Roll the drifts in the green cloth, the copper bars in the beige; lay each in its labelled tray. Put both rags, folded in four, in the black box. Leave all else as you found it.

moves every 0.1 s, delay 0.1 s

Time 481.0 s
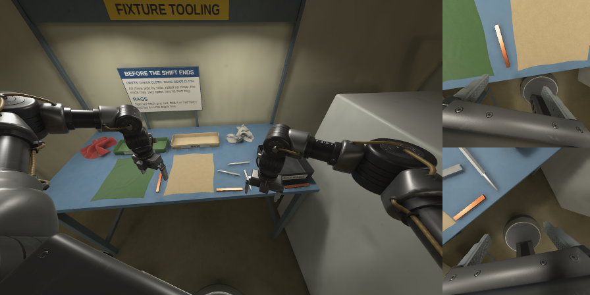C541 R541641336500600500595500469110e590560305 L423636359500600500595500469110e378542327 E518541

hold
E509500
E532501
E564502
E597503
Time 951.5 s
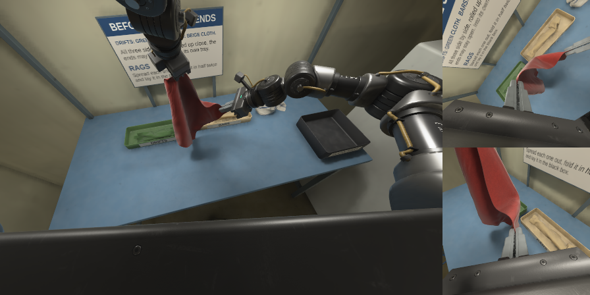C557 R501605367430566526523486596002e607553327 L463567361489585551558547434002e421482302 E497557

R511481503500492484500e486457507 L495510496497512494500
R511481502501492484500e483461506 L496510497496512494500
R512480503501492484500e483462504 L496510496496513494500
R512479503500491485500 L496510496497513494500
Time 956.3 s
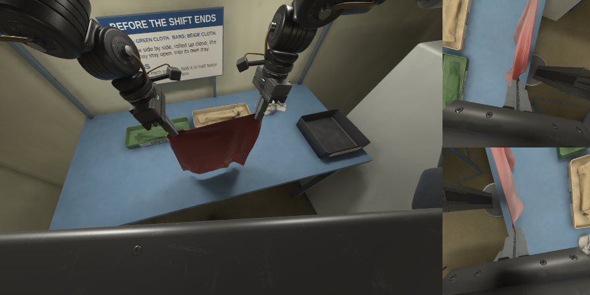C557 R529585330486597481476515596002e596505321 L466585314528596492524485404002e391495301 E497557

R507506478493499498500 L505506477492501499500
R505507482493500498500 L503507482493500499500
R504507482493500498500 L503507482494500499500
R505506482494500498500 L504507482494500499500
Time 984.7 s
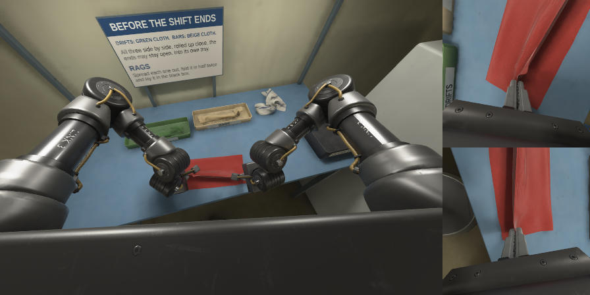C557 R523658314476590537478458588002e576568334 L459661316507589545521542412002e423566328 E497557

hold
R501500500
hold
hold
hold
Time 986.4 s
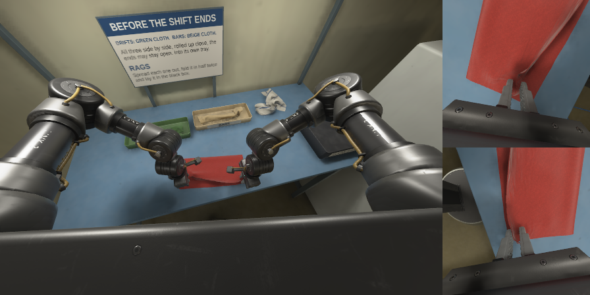C557 R524665313488599509476489596016e579565334 L460665314505599514524512404016e407564325 E497557

R501500492496500498500 L501500488496500500500
R502501491497500499500 L501500485496500500500
R501500492497500499500 L502500485496500500500
R501500491496500499500 L502501485496500499500
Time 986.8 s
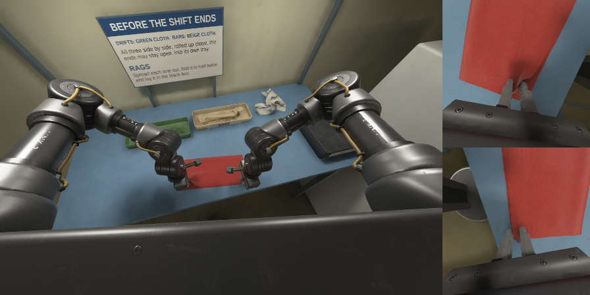C557 R525665310490599504476494597016e578565335 L460665309506600508524506403016e407565325 E497557

R501500491497500498503 L502501486496500499503
R501501491497500498500 L501500486496500500500
R501499491497500499508 L501499486497500500508
R503491494 L500492488
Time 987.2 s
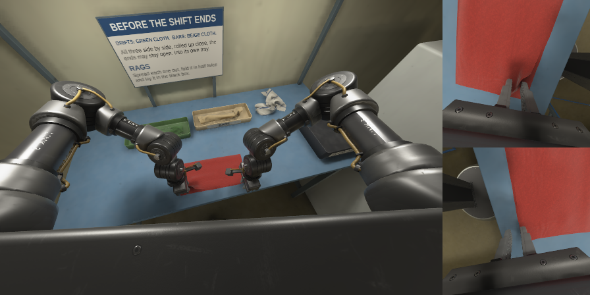C557 R525665306493600499476499597024e576566335 L461665303506600502524501403024e408566325 E497557

R504482497499500500506e500483502 L499483491499500500506
R504478498e500477503 L498479493
R504479498 L497480493
R503487498 L498488496
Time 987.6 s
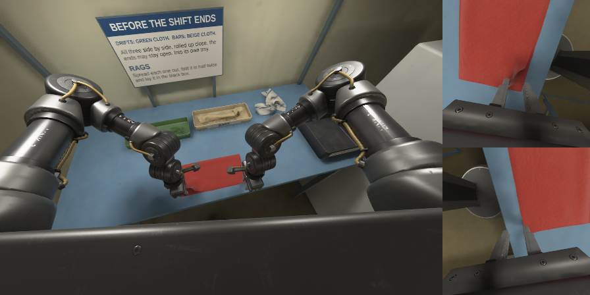C557 R527656305492600498476500597030e577558336 L460657299506600502524500403030e408560326 E497557

R501496499
L500500500
hold
L500501501500500500488
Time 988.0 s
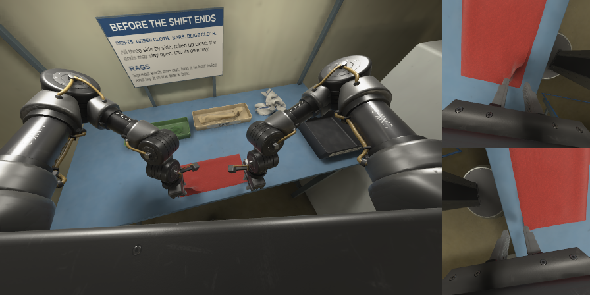C557 R527655304493600498476500597030e577557336 L460656299506600502524500403030e408559326 E497557

L502504505500500502500
L504508509499500504478
L505510511499500504500
L505510511499500504500
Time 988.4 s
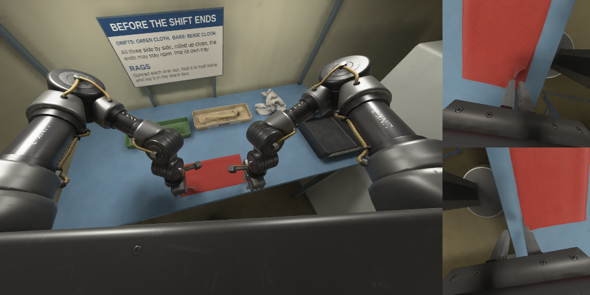C557 R527655305493600498476500597030e577557336 L461659302502600501524500403006e412560327 E497557

L502509506
L500508501e504502501
L499508498e503503500
L499508498e501506499
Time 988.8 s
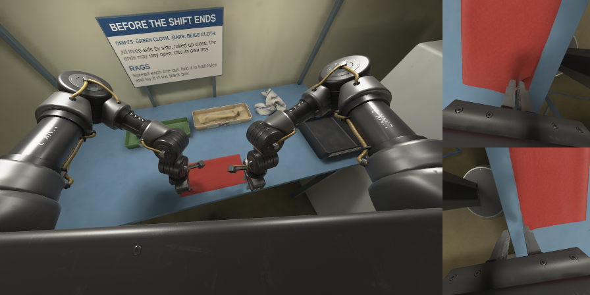C557 R527655305493600498476500597030e577557336 L462662304500600500524500403006e415561328 E497557

L499508498
L500507498
L500507498
L499507498
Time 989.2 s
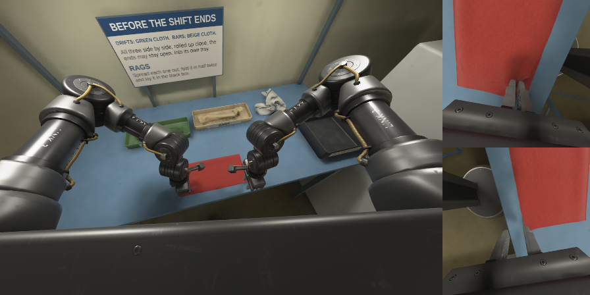C557 R527655305493600498476500597030e577556336 L461665303500600500524500403006e415564327 E497557

hold
L500502499
hold
L500500500500500501505
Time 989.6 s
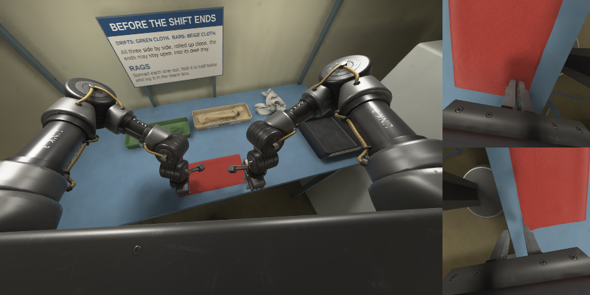C557 R527655305493600498476500597030e577556336 L461666302500600500524500403006e414565327 E497557

L501493501500502501500
L503484502500505500509
L504479502500506500500
L503480502500506500500
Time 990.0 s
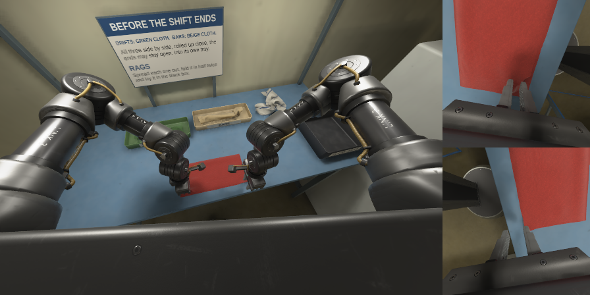C557 R527655305493600498476500597030e577556336 L462660303500600500519500402015e416560328 E497557

L501488501
L500496501
hold
hold
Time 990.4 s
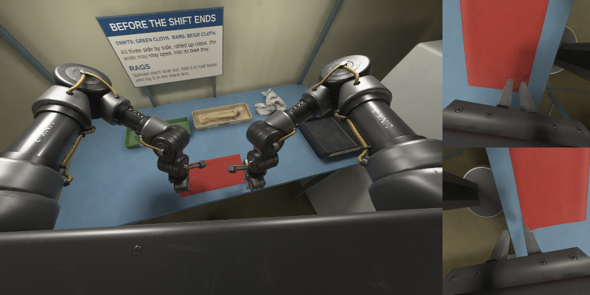C557 R527655305493600498476500597030e577556336 L462657304500600500516500401015e416557328 E497557

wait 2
L501500500
L501500500
L501500500
hold
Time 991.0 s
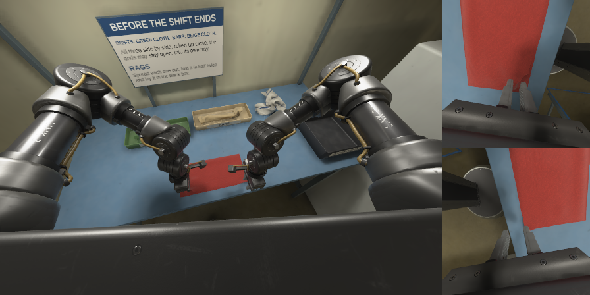C557 R527655305493600498476500597030e577556336 L463657304500600500516500401015e416557328 E497557

hold
hold
R495500499502492499500 L502499506500508500503
R490499499504484498500 L503497513499515499505
R488498499505481498500 L503496516499517499500
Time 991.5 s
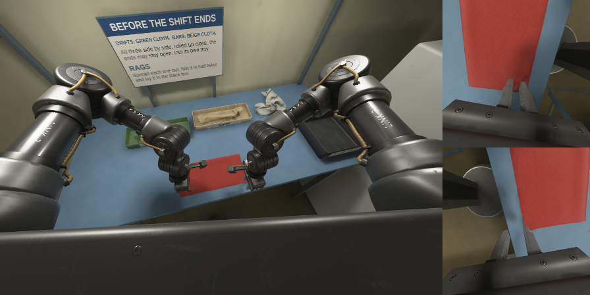C557 R526655304494600499468498595030e572556337 L463656305500600500508500400015e415556328 E497557

R487498499505482498500 L503497517499517500507
R488498499505482498500 L505497516500518500500
R489499499504481498500 L506496516500518499500e501489501
R489499498504481498500 L505496516499518499500
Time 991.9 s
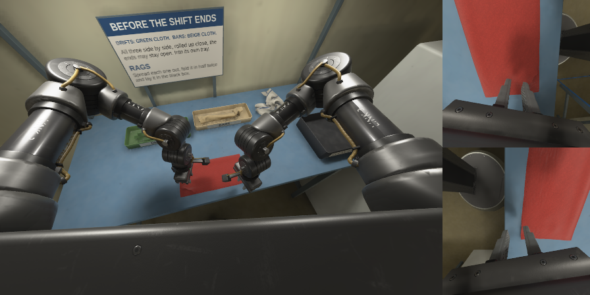C557 R521654304496600505444493582030e562555337 L465655312500600499482499402023e416553329 E497557

R488499498505482498500 L504496517499518500505
R488498499505482498500 L504497515500517499500
R488498500505482498500 L503497515500517499500
R488498499505481498500e476495498 L503496516499518500500
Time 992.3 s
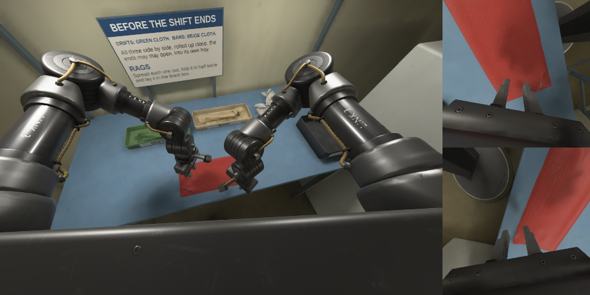C557 R516653304497599511423491564030e552555336 L467654319501600498458498409028e416550329 E497557

R488499499504481498500e478495497 L505497516499518500500
R485501501504481498500 L510500514500518499500
R482503502504481498500 L513504511500519499503
R480505503503481497500 L515506510499519499500
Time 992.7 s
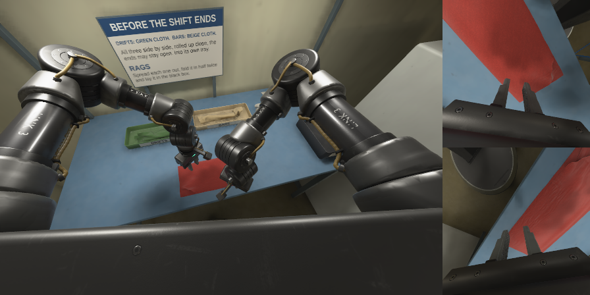C557 R510653304496599516408490539030e542554335 L470653325501600497435498424028e420548330 E497557

R480505503503482497500 L515507509499519499500
R480505503503482497500 L515507509500519498500
R481505503503481497500 L515506509500519498500
R480505503504481497500 L515506510500519499500e520499502
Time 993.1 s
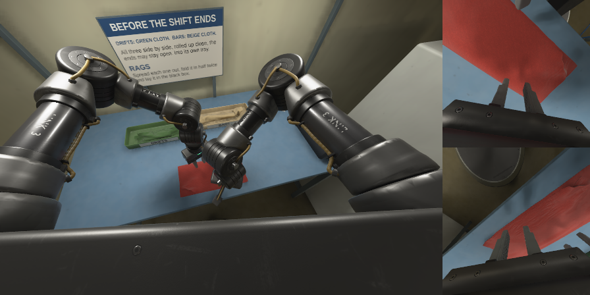C557 R501655305496598519401493512030e535555332 L476655329501600495416499446031e427550330 E497557

R481505502504481497500 L515506510499519499500
R481505502503481497500 L516506510499519499500
R482504503503483497500 L514506509500518499500
R488503502502489498500e494506497 L509504506500511499500
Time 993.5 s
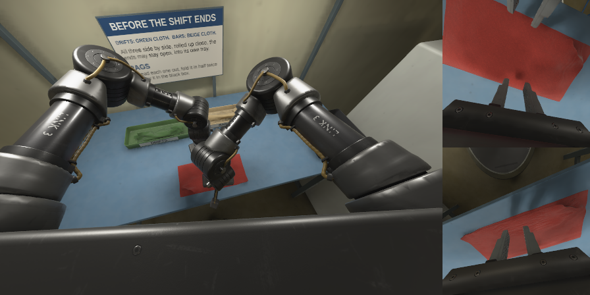C557 R493657306495597522401498484030e528556330 L483657334501600493404499471031e435550331 E497557

Re501506500 L503501502500504499500
hold
hold
R501504500500500501503 L501504500500500500503
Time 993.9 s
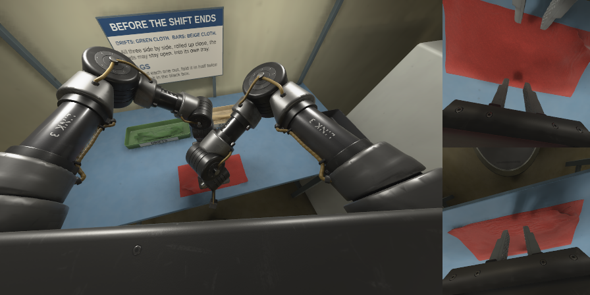C557 R491657307494597523403500477030e528557330 L484658335502600493402500478031e436550331 E497557

R501509500 L502508500
R502511500 L502510501
R502510500 L501510501
R501510500 L501510500
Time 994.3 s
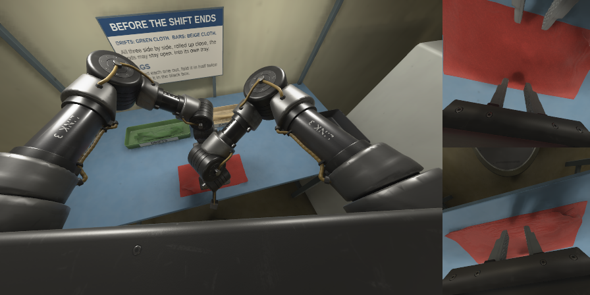C557 R492661307494597523403499477033e529561330 L485661335502600493402500478034e437553330 E497557

R500510499e504514499 L502509500
R500508499e505515499 L501508500
R500507500e505513499 L501507500
R500507501e503509499 L501506500
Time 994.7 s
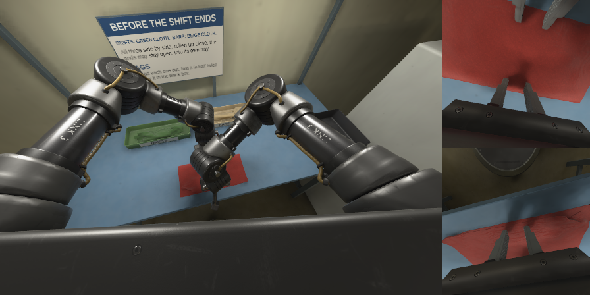C557 R492664306494597523403499477033e531566329 L485665335501600493402500478034e438556330 E497557

R500507500e502509498 L500506500
Re501505499
hold
R501504500500501500495 L500503500500500500494
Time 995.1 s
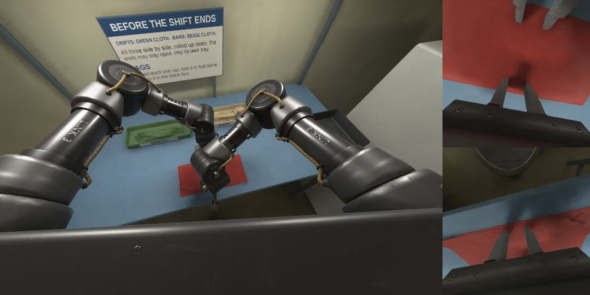C557 R492666307494597524403499477033e531568330 L485666335502600494402500478034e438557331 E497557

hold
R500504500499500500500
hold
R500504500499500500495 L500503500500500500495
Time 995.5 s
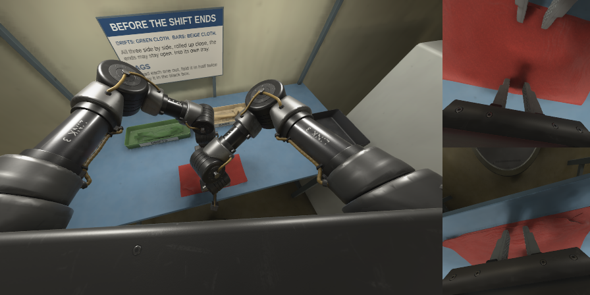C557 R492665307494597524403499477028e531568330 L485666335502600494402500478028e438556331 E497557

hold
hold
R500504500500500500494 L500503500499500500495
hold
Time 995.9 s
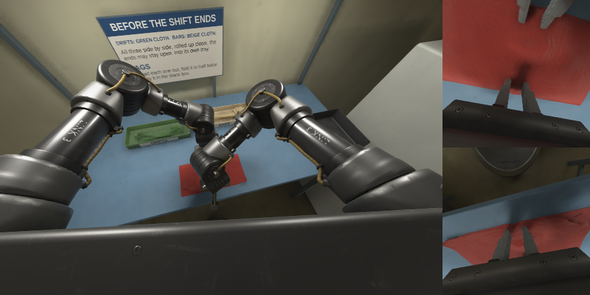C557 R492665307494597523403500477019e531568330 L485666335501600494402500478019e439556331 E497557

hold
hold
R501504501500500500494 L500503501500500500494
hold
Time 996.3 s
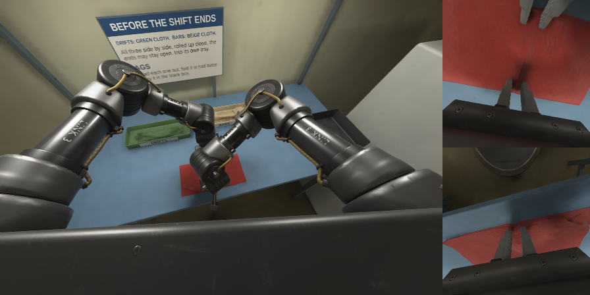C557 R492665307494597524403500477014e531568330 L485666335501600493402500478014e439556331 E497557

hold
hold
R500504501499500500496 L499503500500500500496
hold
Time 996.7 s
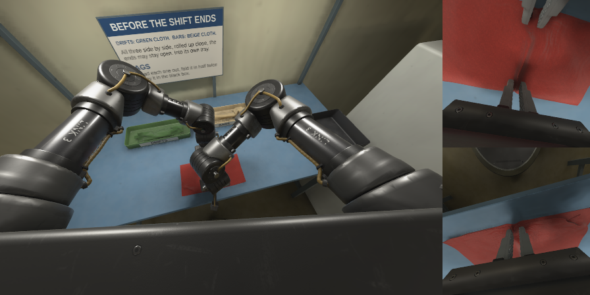C557 R492665307494597524403500477010e531568330 L485666335501600494402500478009e439556331 E497557

hold
hold
R501504500500500500496 L500503501500499500497
hold
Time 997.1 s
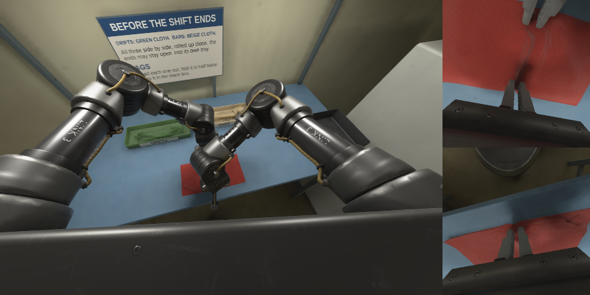C557 R492665307494597523403500477004e531568330 L485666335501600494403500478003e438556331 E497557

R500504500500500500503 L499503501499500500504
hold
R500504500499501500495 L500503501500500500495
hold
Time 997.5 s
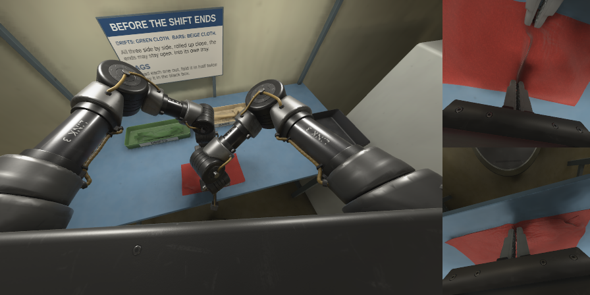C557 R491665307494597524403500477004e531568330 L485666335502600493403500478004e438557331 E497557

R501504500500500500500
hold
R500504500
hold
hold
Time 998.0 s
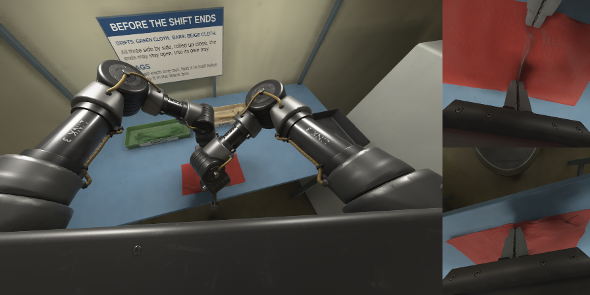C557 R492665307494597524403500477002e531568330 L485666335501600493403500478002e438557331 E497557

hold
R500502500 L499501501
R500497500 L499496501
R500493500 L500492501
R501490500 L500489500
R501491499 L500491499
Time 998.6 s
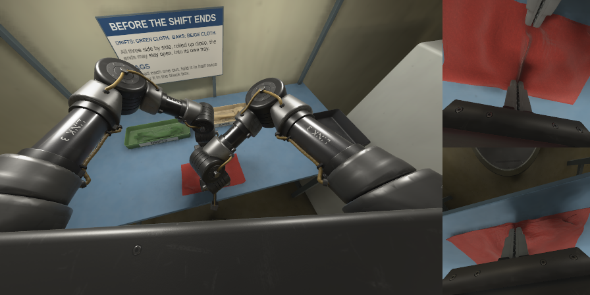C557 R492663306494597524403499477002e531565329 L485664335502600493403500478002e438554330 E497557

hold
hold
hold
hold
